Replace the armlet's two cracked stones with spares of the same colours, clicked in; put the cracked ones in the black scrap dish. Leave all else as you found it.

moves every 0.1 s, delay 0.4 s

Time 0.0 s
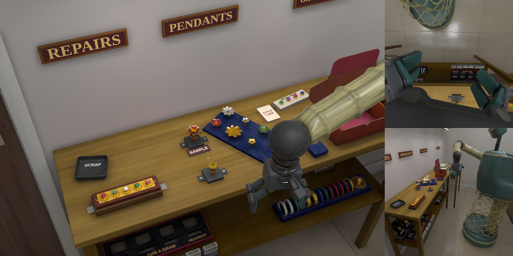C544 R552731416500600500400500491112e659653467

hold
B502500503
B507500512
B513500524
R499501501 B519501536
B524501547
R498500499 B529501555
B534502563
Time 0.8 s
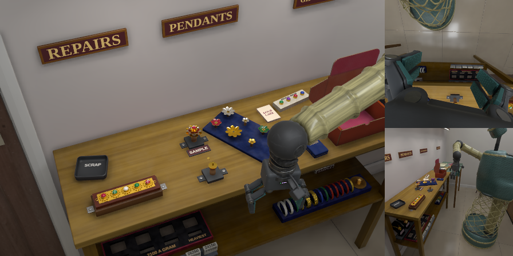C544 R550730416499600500401500489112e657653469

B538502570
B540503573
B540503574
B541503575
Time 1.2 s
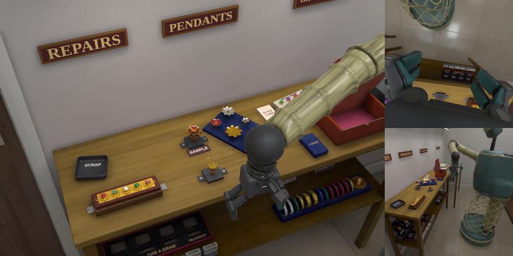C544 R536730412500600500403500474112e636653480

B540503573
B538503569
B535502563
B530502555
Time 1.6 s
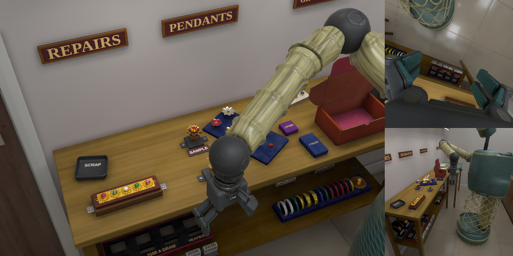C544 R516731403500600500412500453112e599653492

B526502548
B520501537
R501500500 B514501525
B508501515
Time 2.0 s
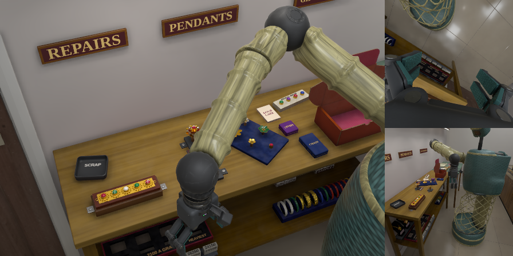C544 R500731392500600500424500435112e562652495

R501499501
hold
hold
hold
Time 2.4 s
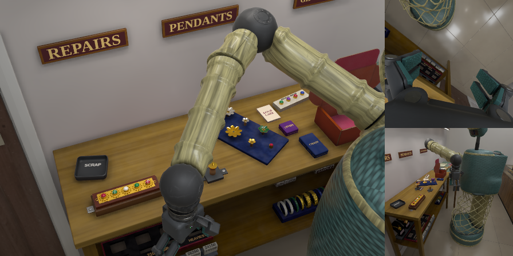C544 R493731385500600500431500428112e541653494

hold
R498500504500505500460 B500500500
R496501510500511500460
R492502519500518500460
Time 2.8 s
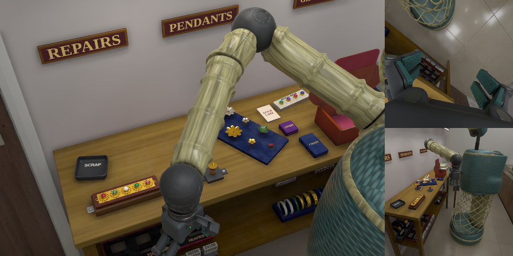C544 R493731385500600500431500428112e540653494

R488503527500524500460
R485503535500528500460
R483504540500530500474
R482504542500530500500
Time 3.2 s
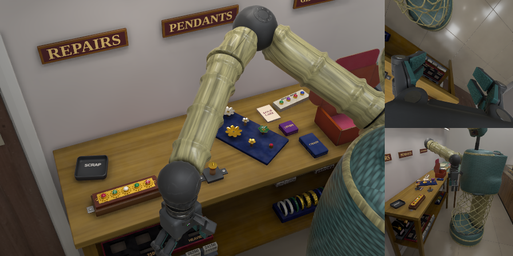C544 R492731388500600500423500436089e540652495

R481504543500530500500
R481504543501530500500
R481504543501530500500
R482504542500530500500
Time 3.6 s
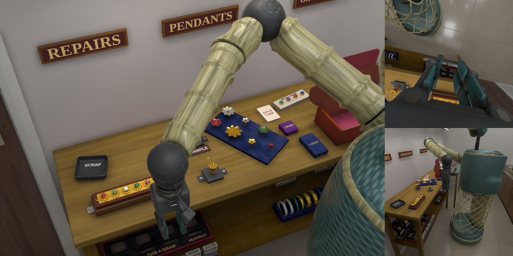C544 R485733404500600500403500475034e547650503

R482504542500530500500
R481505543501530500500
R482507541501529500500
R482510541501530501500
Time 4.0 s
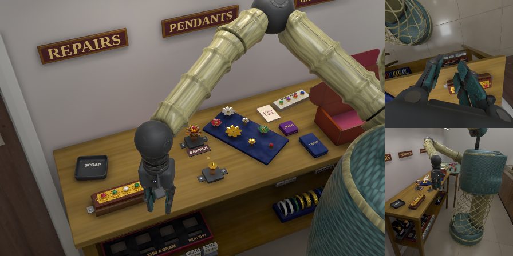C544 R477735423500600500402500521034e553648510

R483513540501530501500
R486515532500529500500
R489516523500526500500
R494514513501519500500
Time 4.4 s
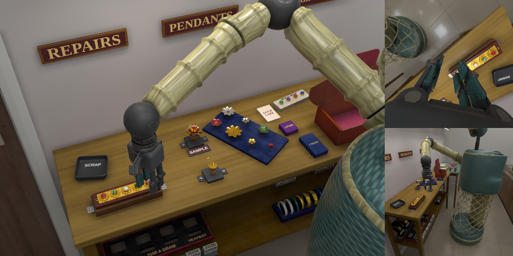C544 R468737442501600500422501563034e558648515

R498510505501511500500
R500506501501505501500
R500503500
R500501500500500500500
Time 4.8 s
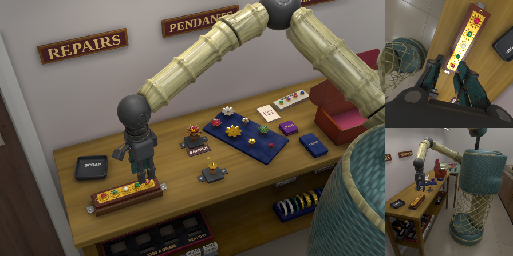C544 R463744456501600499455501589034e559650517

hold
hold
hold
hold
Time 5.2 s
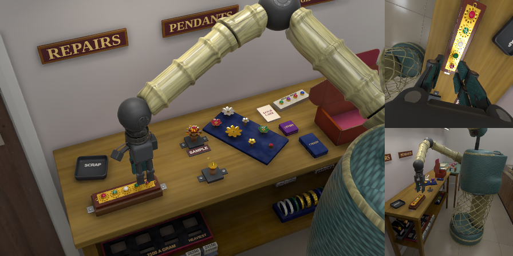C544 R463747456500600500461500592034e559650516

Re500492495
Re499479485
Re499470478
Re499469475
Re499470474
Re498472473
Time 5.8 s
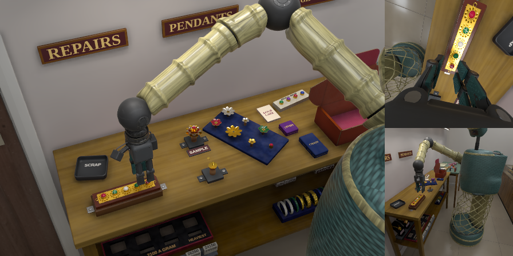C544 R462747456500600500461500592034e559649516

Re498474472
Re498476472
Re498478471
Re498482474
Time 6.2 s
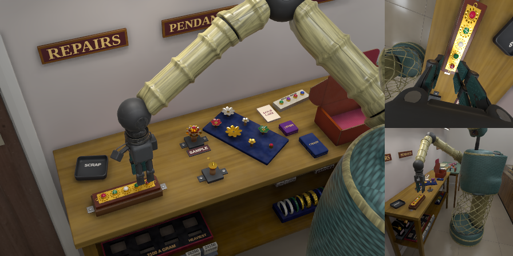C544 R462747456500600500461500592034e558636505

hold
hold
hold
R503502505500501500492
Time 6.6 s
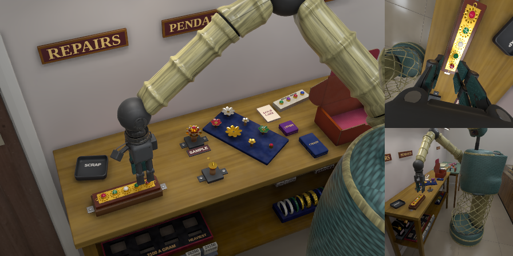C544 R462747456500600500461500592034e557625493

R505506508
R505515508500501500500
R503524507500502500500e493508501
R502526504e491509499
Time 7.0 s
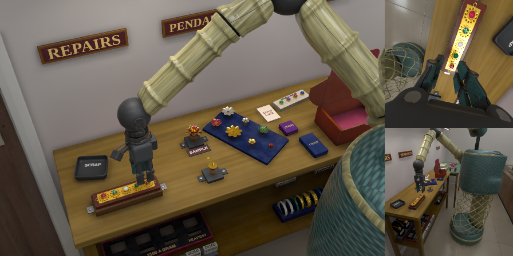C544 R462747456500600500461500592034e557623489

R500521501e492508499
R500513500
R500508500
hold
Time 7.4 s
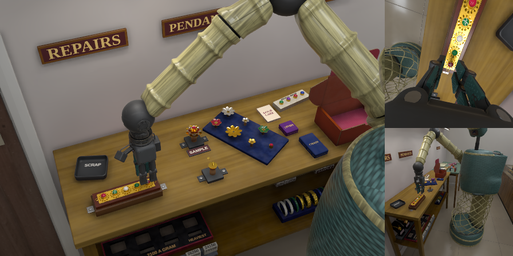C544 R464753460500600500463500593026e556625491

hold
hold
hold
R500500500500500500474
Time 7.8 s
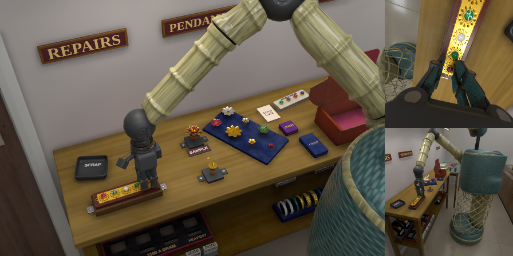C544 R464760460500600500463500593026e553628491

hold
hold
hold
hold
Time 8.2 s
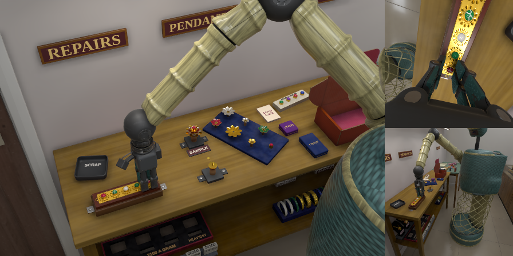C544 R464760460500600500463500593025e553628491

hold
R501496498
R500491498
R499484498499499500500
R495479501500496500500
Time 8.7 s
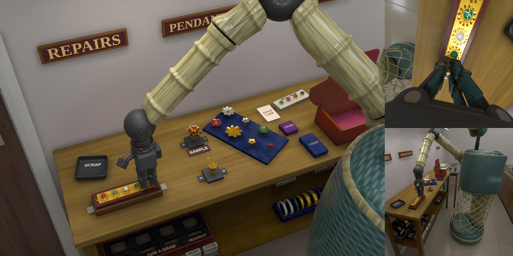C544 R464760461500600500463500593011e553628491

R481481509500488500500
R467487515500479500500e491521513
R458495520499473500500e484532513
R455500521500471500500
